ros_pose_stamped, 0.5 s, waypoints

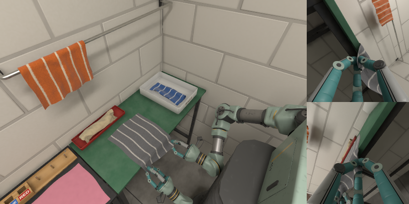R 482 -75 809, 100 3 0, 0 0 -100, 0, tips 0 -3 147, 6 4 148, -8 7 147. L 503 116 784, 92 -2 39, -39 1 92, 0, tips 0 8 148, 5 -4 148, -5 -5 148. Base. Camera 260 355 1625, 44 -54 -72, -79 -61 -3
right_pose: {position: {x: 0.4815, y: -0.0747, z: 0.8087}, orientation: {x: -0.506, y: 0.491, z: -0.494, w: 0.509}}
right_gripper: {position: 0.0000}
right_thumb: {thumb_x: 0.0000, thumb_y: -0.0030, thumb_z: 0.1472}
right_index: {index_x: 0.0056, index_y: 0.0043, index_z: 0.1484}
right_middle: {middle_x: -0.0077, middle_y: 0.0068, middle_z: 0.1474}
left_pose: {position: {x: 0.5034, y: 0.1157, z: 0.7837}, orientation: {x: 0.395, y: 0.385, z: 0.582, w: 0.597}}
left_gripper: {position: 0.0000}
left_thumb: {thumb_x: 0.0000, thumb_y: 0.0077, thumb_z: 0.1475}
left_index: {index_x: 0.0046, index_y: -0.0044, index_z: 0.1475}
left_middle: {middle_x: -0.0051, middle_y: -0.0055, middle_z: 0.1481}
base: {forward: 0.0000, left: 0.0000, turn_left: 0.000}

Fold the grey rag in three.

right_pose: {position: {x: 0.4815, y: -0.0747, z: 0.8088}, orientation: {x: -0.506, y: 0.491, z: -0.493, w: 0.509}}
right_gripper: {position: 0.0529}
right_thumb: {thumb_x: 0.0000, thumb_y: 0.0306, thumb_z: 0.1204}
right_index: {index_x: -0.0333, index_y: -0.0185, index_z: 0.1062}
right_middle: {middle_x: 0.0302, middle_y: -0.0171, middle_z: 0.1082}
left_pose: {position: {x: 0.5034, y: 0.1158, z: 0.7837}, orientation: {x: 0.394, y: 0.385, z: 0.583, w: 0.596}}
left_gripper: {position: 0.0526}
left_thumb: {thumb_x: 0.0000, thumb_y: -0.0276, thumb_z: 0.1211}
left_index: {index_x: -0.0318, index_y: 0.0185, index_z: 0.1068}
left_middle: {middle_x: 0.0332, middle_y: 0.0197, middle_z: 0.1063}
base: {forward: 0.0000, left: 0.0001, turn_left: 0.000}
